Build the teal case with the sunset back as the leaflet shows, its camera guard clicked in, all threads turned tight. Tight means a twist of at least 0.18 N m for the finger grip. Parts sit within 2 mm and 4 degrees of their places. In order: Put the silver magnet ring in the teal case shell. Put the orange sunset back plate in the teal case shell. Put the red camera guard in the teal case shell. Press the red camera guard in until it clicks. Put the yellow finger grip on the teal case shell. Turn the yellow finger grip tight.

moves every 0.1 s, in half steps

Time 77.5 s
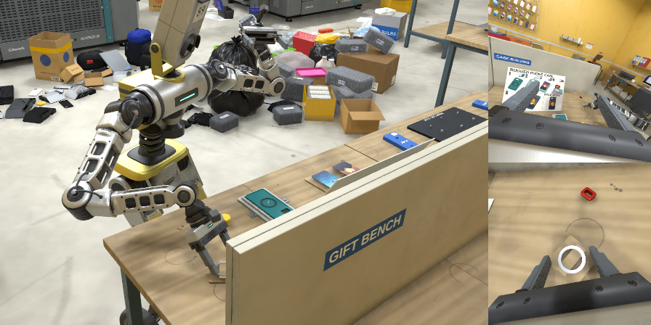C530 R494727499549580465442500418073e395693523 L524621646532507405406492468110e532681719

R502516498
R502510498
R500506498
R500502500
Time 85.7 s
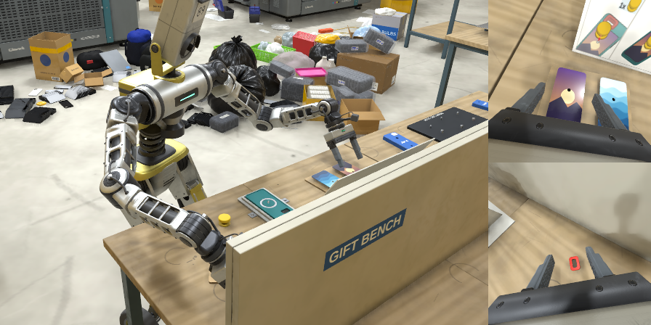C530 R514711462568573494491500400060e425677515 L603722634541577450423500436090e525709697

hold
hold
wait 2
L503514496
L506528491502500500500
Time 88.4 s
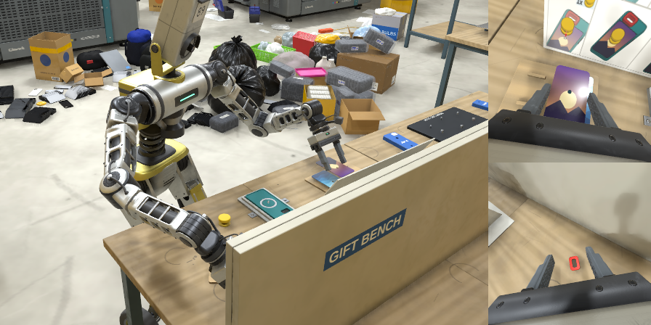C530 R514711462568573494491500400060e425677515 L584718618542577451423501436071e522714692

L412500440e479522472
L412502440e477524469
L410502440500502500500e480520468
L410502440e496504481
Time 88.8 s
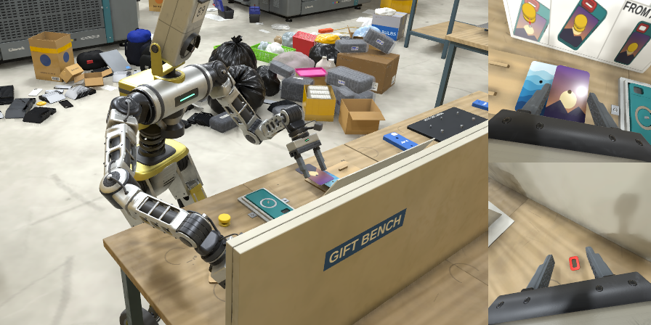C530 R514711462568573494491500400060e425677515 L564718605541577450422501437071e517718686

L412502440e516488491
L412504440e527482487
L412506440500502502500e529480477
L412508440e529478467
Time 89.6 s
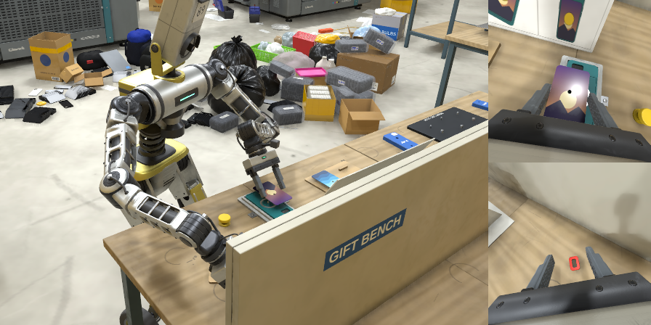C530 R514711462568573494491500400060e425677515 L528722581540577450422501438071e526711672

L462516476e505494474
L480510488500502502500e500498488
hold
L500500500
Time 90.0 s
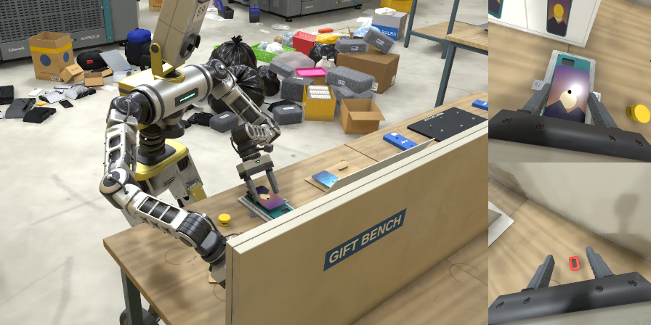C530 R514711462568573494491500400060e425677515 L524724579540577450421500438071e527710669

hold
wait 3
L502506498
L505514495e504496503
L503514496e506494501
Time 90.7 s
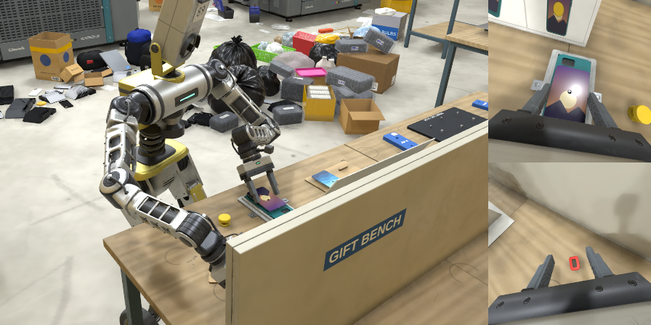C530 R514711462568573494491500400060e425677515 L525726578539577450421500439071e527710669

L500506498e504496501
L500502500e502498500
Le500498500
hold
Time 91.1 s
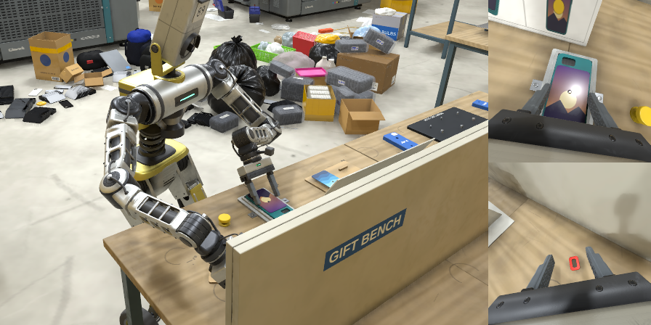C530 R514711462568573494491500400060e425677515 L525727578539577450421500438071e527709669

hold
hold
hold
L498500500
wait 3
L500500502500498500510
L500500502500498500506
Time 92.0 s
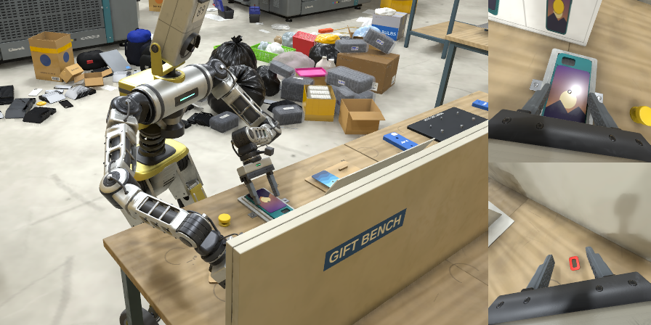C530 R514711462568573494491500400060e425677515 L525727578540577450421500438076e527709669

hold
hold
hold
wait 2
R500528500500500500485 L502480502e521478496
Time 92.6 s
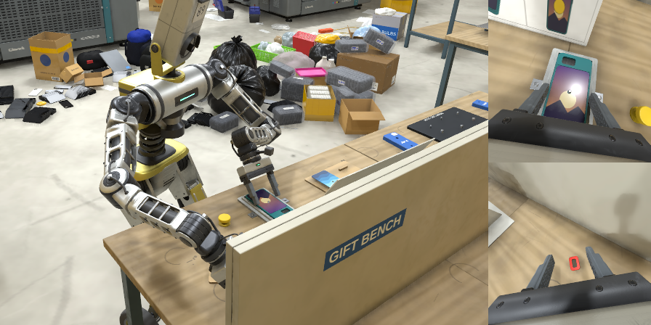C530 R514712462568573494491500400060e425677515 L525726578540577450422500438077e527709669

R500556500 L506456509e539456497
R500560500 L521438528e550438514
R498546500 L532430547e548440536
R498526502 L543432565
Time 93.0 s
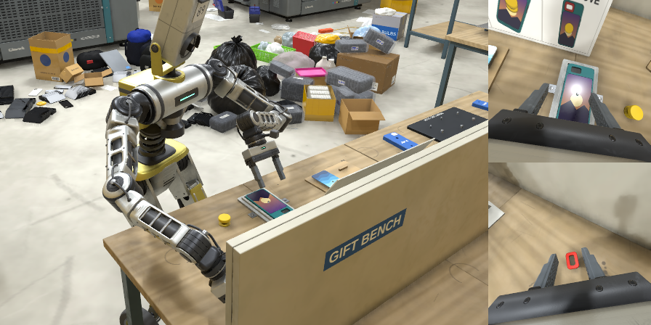C530 R514723462568573494491500400045e426681516 L530712586540577450422500438077e537698672

L549442574
L554450580
L556458582
L557468586
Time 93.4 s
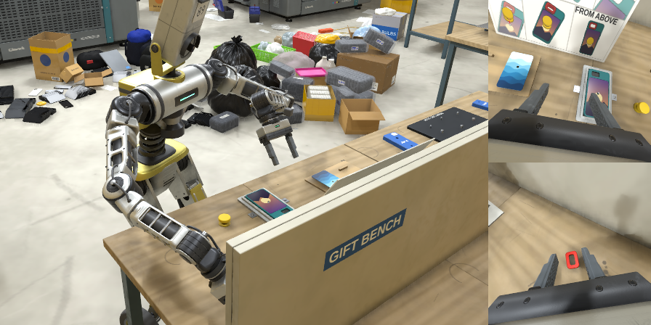C530 R514724462568573494491500400045e425681516 L542702604540577450422500438077e540690691

L559480587
L552496579
L543508565
L525508537
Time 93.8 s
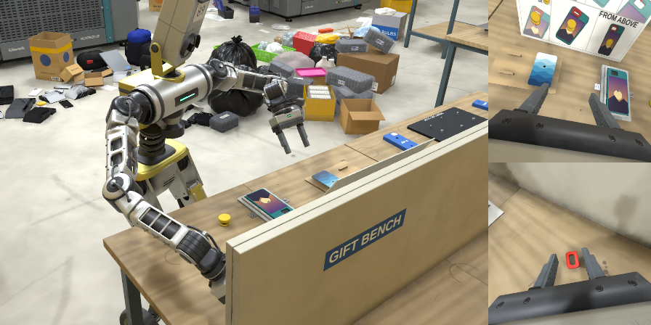C530 R514723462568573494491500400045e425681516 L552702619540577450422500438077e535681714

L510504512
hold
hold
R506514499
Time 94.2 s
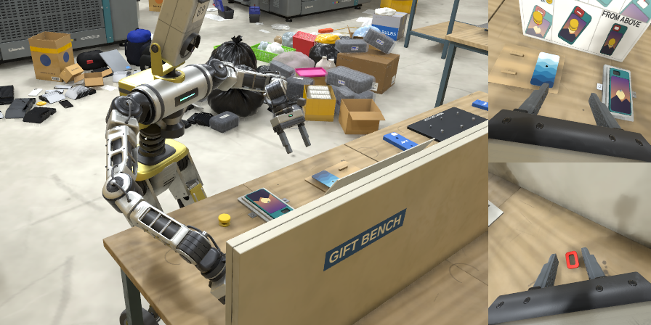C530 R514724462568573494491500400045e425681516 L553702620540577450422500438077e534681716

R511528498498502500500
R506528499
R500522500
R500516500
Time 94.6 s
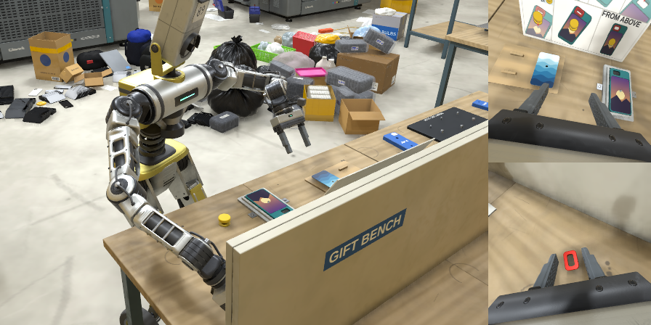C530 R515729462568573493490500401045e428683517 L552702620540577450422500438077e534681716

R502512500
R500506500
hold
hold
R500500500500500500472
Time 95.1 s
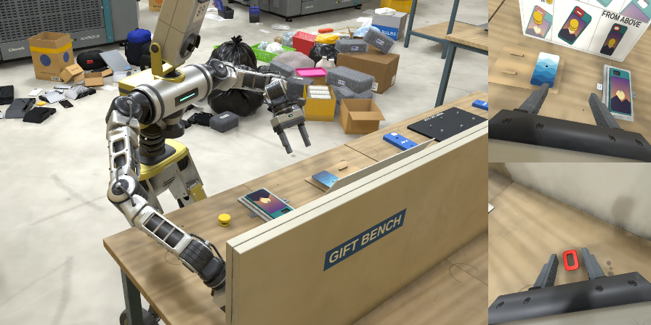C530 R515731462568573493490500401045e428684518 L553702620540577450422500438077e534681716

hold
hold
hold
hold
hold
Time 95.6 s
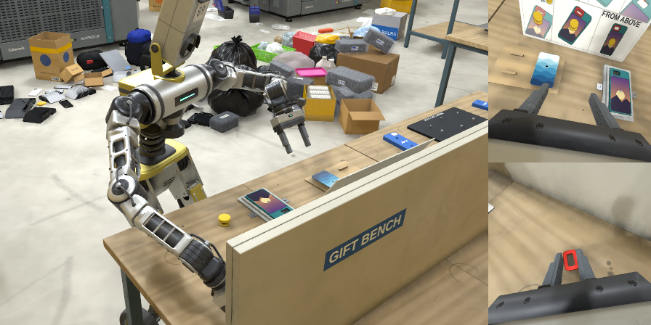C530 R515731462568573493490500401026e428684518 L553702620540577450422500438077e534681716

R501482504500498500500
R504462513500496500500
R506446534500490500500
R511442559500484500500
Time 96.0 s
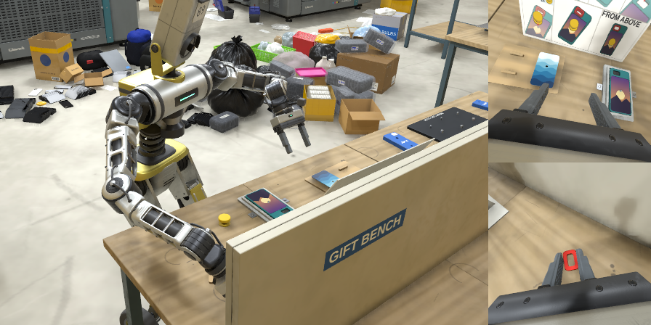C530 R517722467568573496495499400026e425682516 L553702620540577450422500438077e534681716

R515456582500480500500
R518472597502478500500
R519486603502476500500
R521496604502476500500
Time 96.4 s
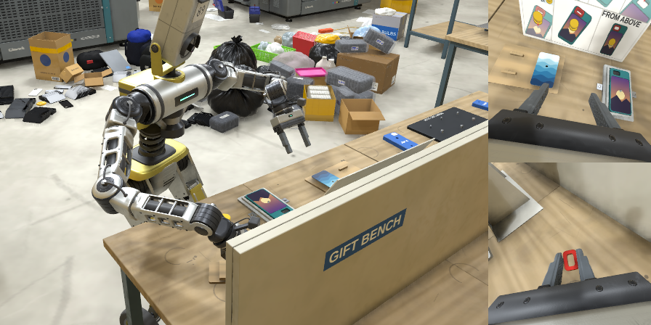C530 R520716488568573507511499401026e419682515 L553702620540577450422500438077e534681716

R521500604500478500500
R519502605500478500500
R519504605500478500500
R519502603502478498500
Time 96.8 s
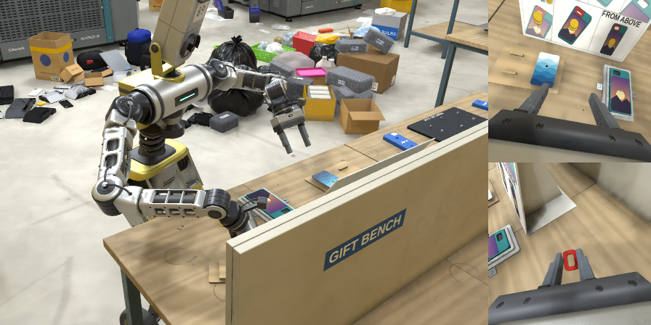C530 R525717511566573518527499404026e418684516 L553702620540577450422500438077e534681716

R519502605502478500500
R519504605500478500500
R519504603500478500500
R519504603502478500500
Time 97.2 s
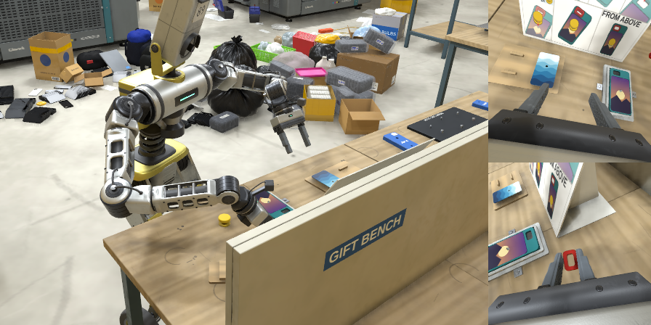C530 R529718534562573529543500410026e422687518 L553702620540577450422500438077e534681716

R519506603500478500500
R517510601500478500500
R515516592500480500500
R513518580500482500500
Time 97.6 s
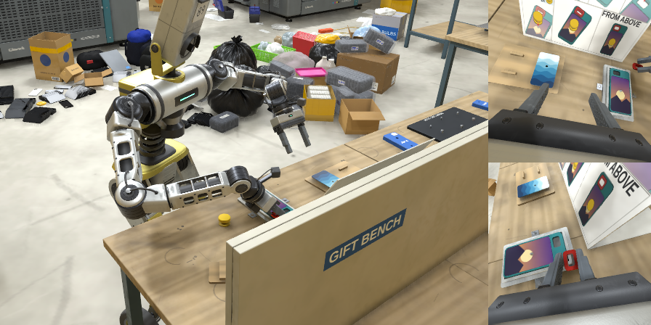C530 R532720555556573538557500418026e430690521 L553702620540577450422500438077e534681716

R511516561500486500500
R506514542502490500500
R504510521
R501504506
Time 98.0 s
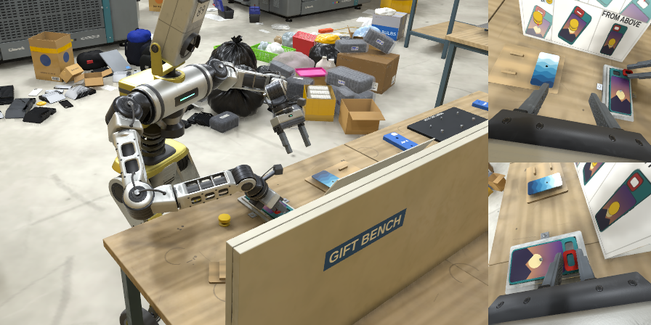C530 R534723563554573542561500421026e435692523 L553702620540577450422500438077e534681716

hold
hold
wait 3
R522504514
R539506528498500500500
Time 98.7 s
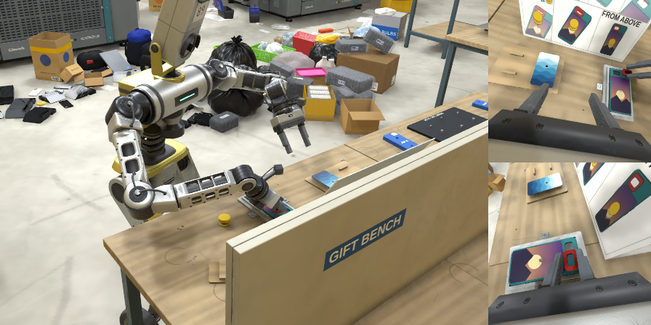C530 R535723564554573542561500421026e436693524 L552702620540577450422500438077e534681716

R532508524
R514506511
R504502503
R502500502
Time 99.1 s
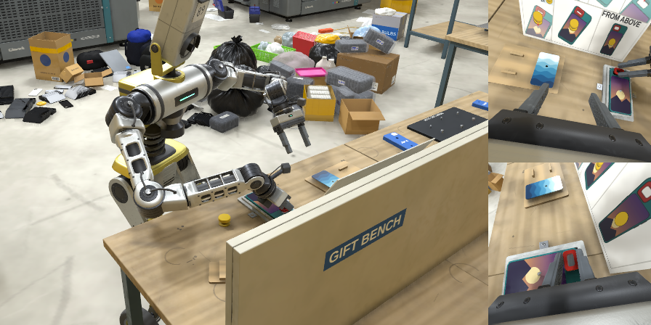C530 R540724567554573541561499421026e441693527 L552702620540577450422500438077e534681716

hold
R500500500
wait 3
R498500500
hold
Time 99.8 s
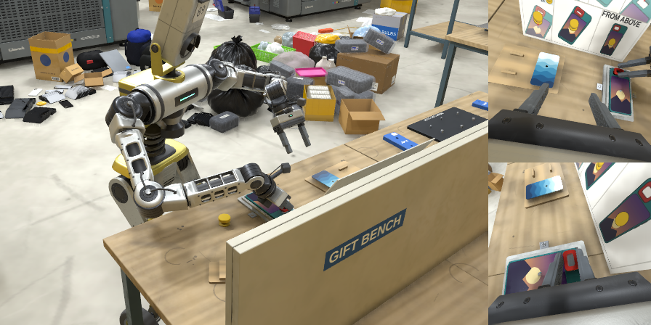C530 R540724568554573541561499421026e441693527 L553702620540577450422500438077e534681716

hold
hold
R500504500
R502508500502502500500
R502510500
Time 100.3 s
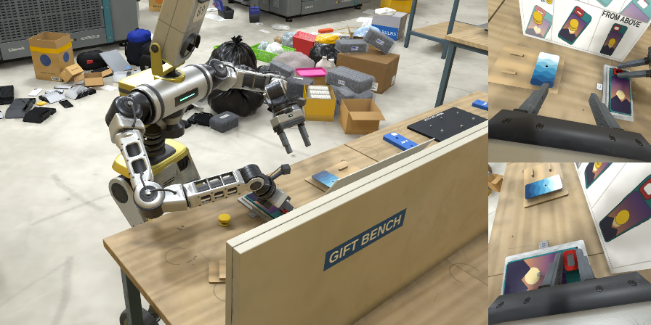C530 R540725568554573541561500420026e441694527 L553702620540577450422500438077e534681716

R500508500
hold
R500502500
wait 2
R500502502500500500510
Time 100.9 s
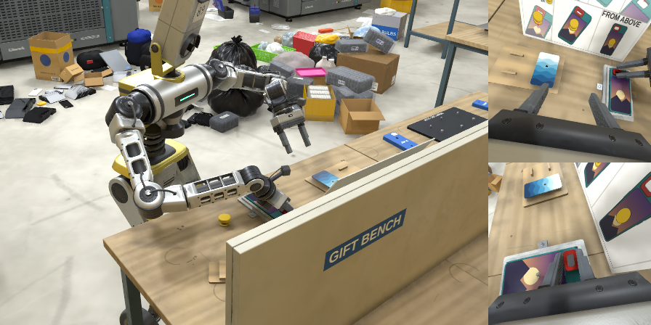C530 R540726568554573541561500420026e441694527 L552702620540577450422500438077e534681716

R500502502500500500507
R500500500
hold
R500494500
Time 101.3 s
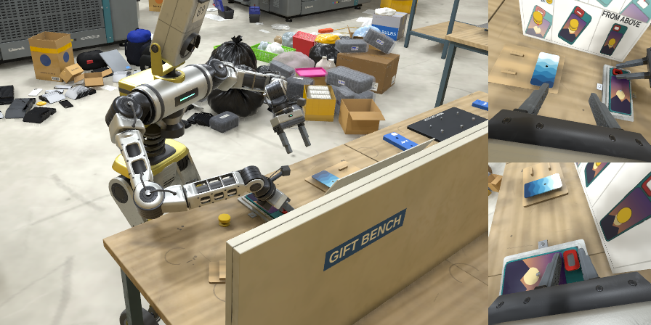C530 R540726568554573541561500420033e441694527 L553702620540577450422500438077e534681716

R500486500
R500484500
R500490500
hold
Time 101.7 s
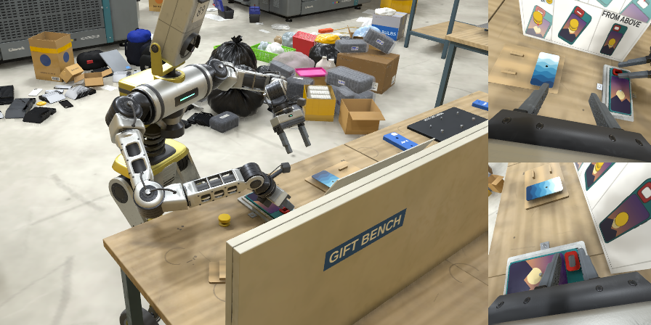C530 R540724568554573541561500420033e441693527 L553702620540577450422500438077e534681716

hold
R500500500500500500480
hold
hold
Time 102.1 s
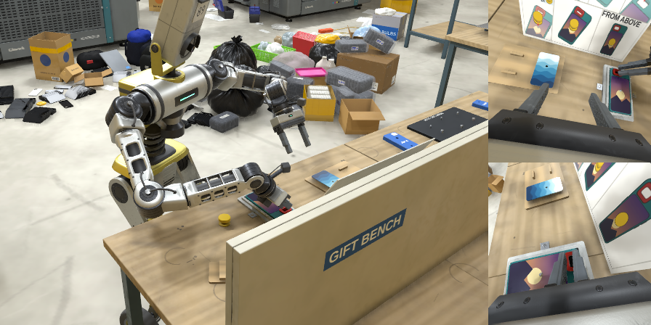C530 R540724568554573541561500420013e441693527 L553702620540577450422500438077e534681716

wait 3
R500506498
R498514498
R498520500
R500522500
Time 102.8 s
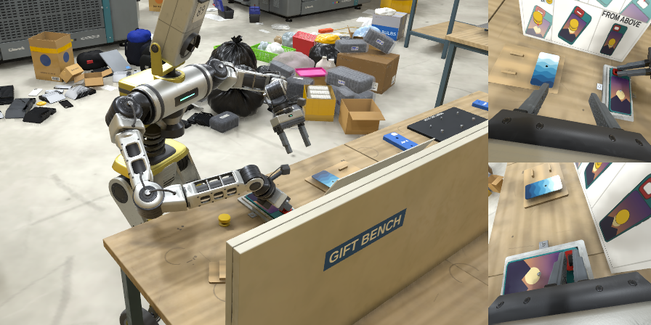C530 R540725568555573542561500420013e440694527 L552702620540577450422500438077e534681716

R500530500
R500538500
R500538498 L502502498500500500500
hold
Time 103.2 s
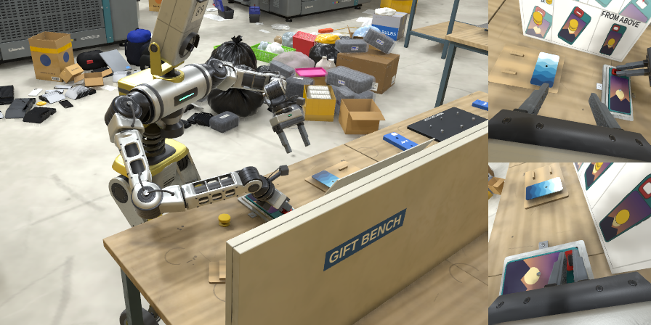C530 R540726568556571542561499421013e440695527 L552702620540577450422500438077e534681716

hold
R498520500
R498502500
R494482499495498507500
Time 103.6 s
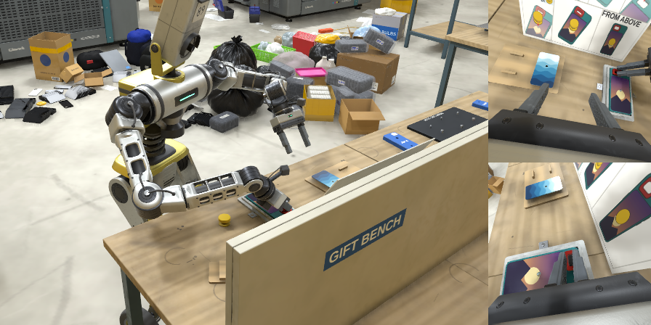C530 R540726568555572542561500420013e440694527 L553702620540577450422500438077e534681716

R484464497493498507540
R465456489488494512540
R444462483480490521522
R428476482475488524500
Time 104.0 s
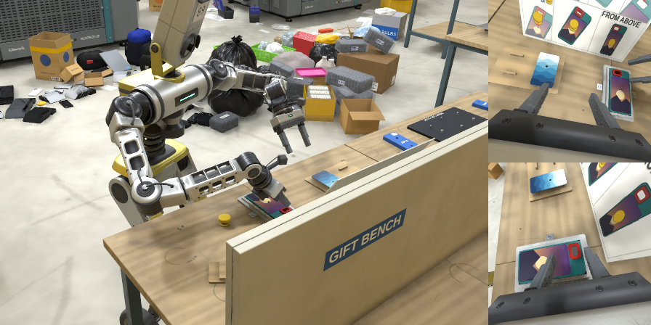C530 R532717565546581537564498423056e440687523 L552702620540577450422500438077e535681716

R420492481475488526500
R419502478475488526500
R417506478475488526500
R417512478474488528500
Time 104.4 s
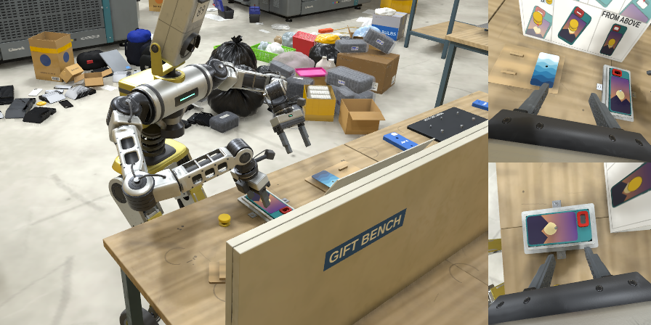C530 R515717561527593523571497430056e436681519 L552702620540577450422500438077e534681716

R417516478474490528500
R421518479477490526500
R425520478477488524500
R438520482480490521500
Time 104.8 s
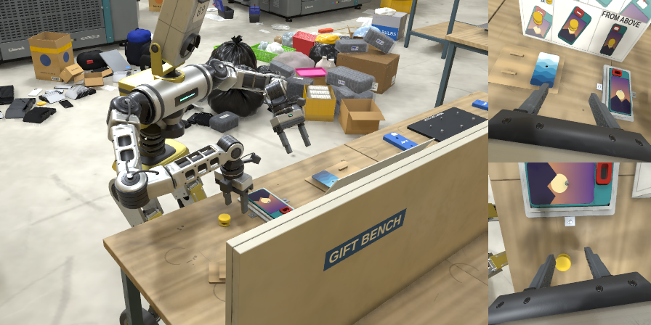C530 R498721556508599507577498436056e432678517 L552702620540577450422500438077e534681716

R454518487485492515500
R475510493492496509500
hold
hold
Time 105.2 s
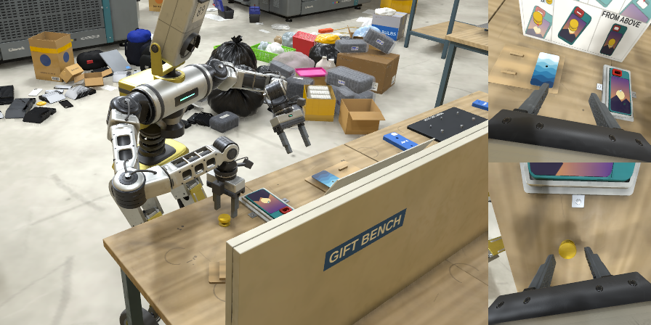C530 R491723554501600500579499439056e431678516 L552702620540577450422500438077e534681716

hold
hold
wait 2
R498518502
R495534503500500502500
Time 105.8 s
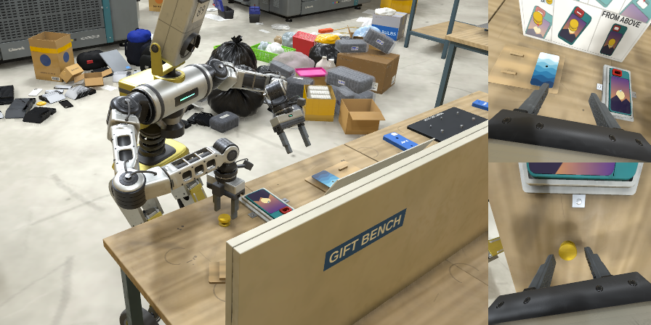C530 R491725555500600500579500439056e431678516 L552702620540577450422500438077e534681716

R496536501
R498526502
R496518501
R498514502
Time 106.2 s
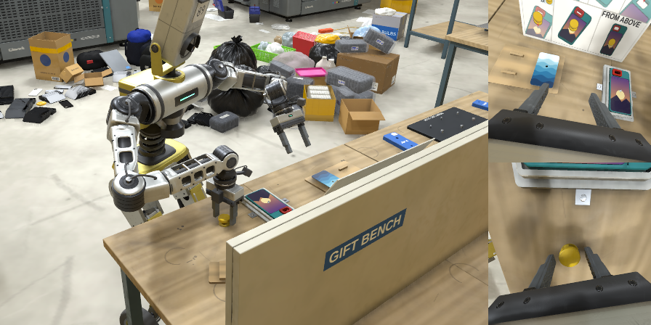C530 R490731555500600500579500439056e430681517 L552702620540577450422500438077e534681716

hold
hold
R500500500500500500473
hold
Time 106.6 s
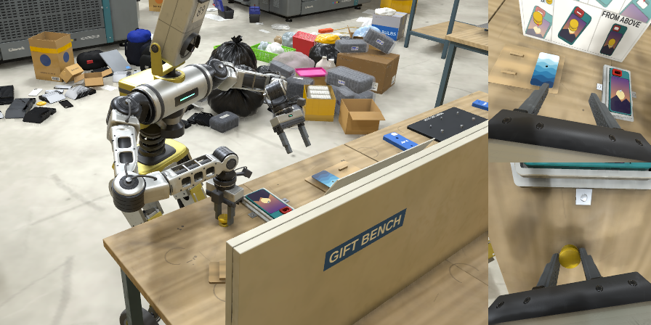C530 R490731555500600500579500439036e430681517 L552702620540577450422500438077e534681716

hold
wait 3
R502482500500500500490
R506462503500498500500
R519444510500490500500
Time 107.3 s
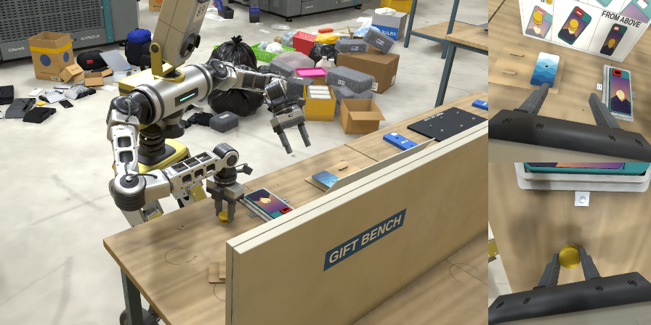C530 R491727555500600500579500439036e431680517 L552702620540577450422500438077e534681716

R535438519500484500500e548470505
R558454529500480500500
R576478539500478500500
R585498545500478500500
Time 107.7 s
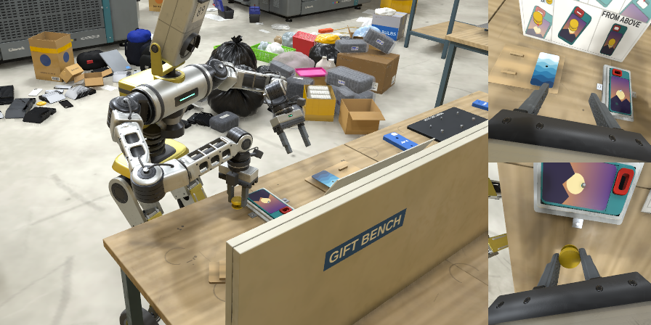C530 R503718561499600500587500451036e445675521 L552702620540577450422500438077e534681716

R583510544500478500500
R574516540500480498500
R565520535500484498500
R550518526500488498500
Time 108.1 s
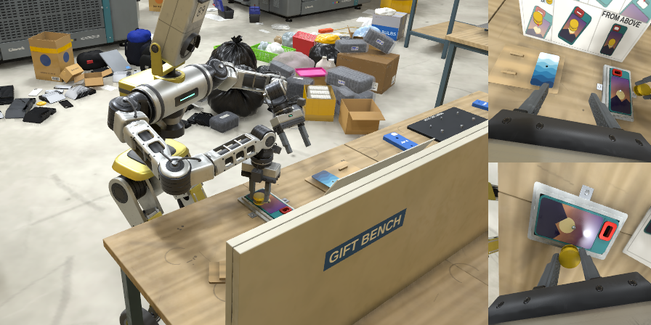C530 R519721570499600500594501465036e460675530 L552702620540577450422500438077e535681716

R535514517500490498500
R519508508
hold
hold
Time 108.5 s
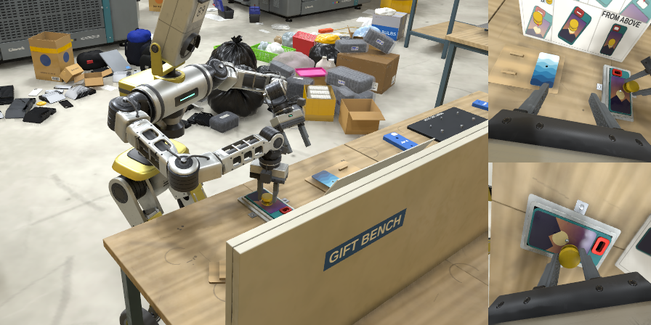C530 R524723573500600500595500469036e464675534 L552702620540577450422500438077e534681716

hold
hold
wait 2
R503506515
R509508528500498500500
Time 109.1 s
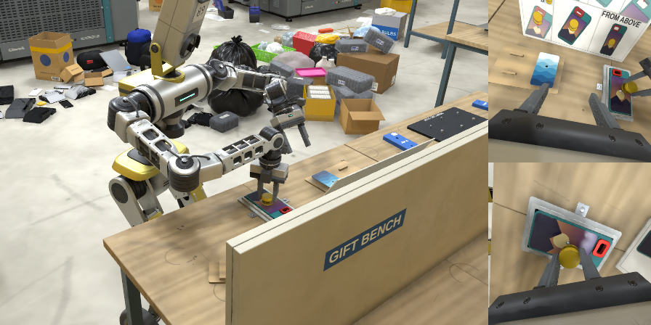C530 R524723575500600500595500469036e464676534 L552702620540577450422500438077e534681716

R509508526
R506504513
R501502504 L500500500
hold
hold
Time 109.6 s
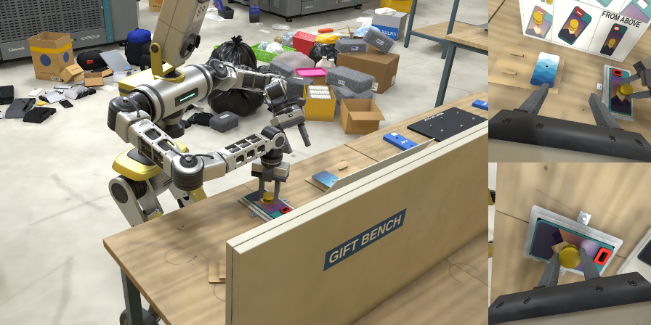C530 R525724577500600500595500469036e466676537 L553702620540577450422500438077e534681716

R500502502
R502504502
R502508500
R500508500500508500500
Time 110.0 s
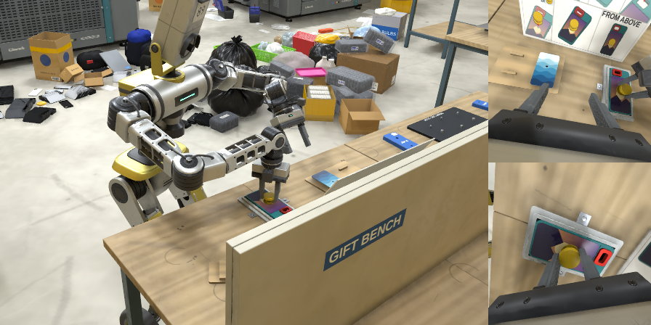C530 R526725578500600500595500469036e466677537 L552702620540577450422500438077e534681716

R500506500500544500500
R500506500500584500500
R500506500500602500500
R500506500500604500500
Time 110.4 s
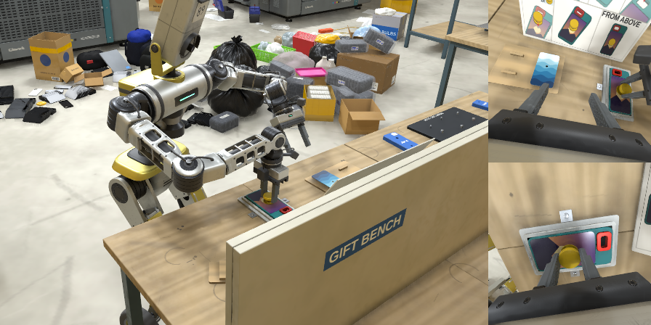C530 R526725578500600500561500420036e466678538 L552702620540577450422500438077e534681716

R500506500500606500500
R500506500500606500500e498524510
R498506500500606500500
R498504500500606500500e502504502
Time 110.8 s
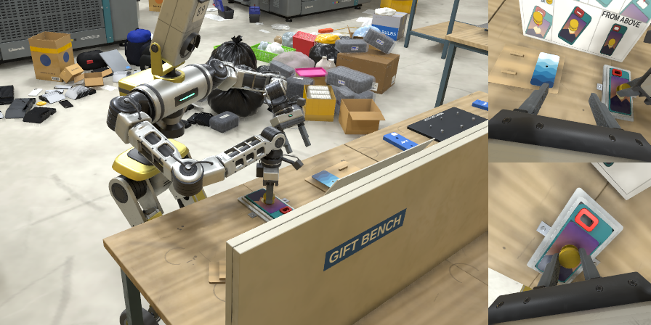C530 R526725578500600500486500401036e466682539 L552702620540577450422500438077e534680716

R500504500500606500500
R500504500500606500500
R500504500500606500500e500496498
R500504500500606500500
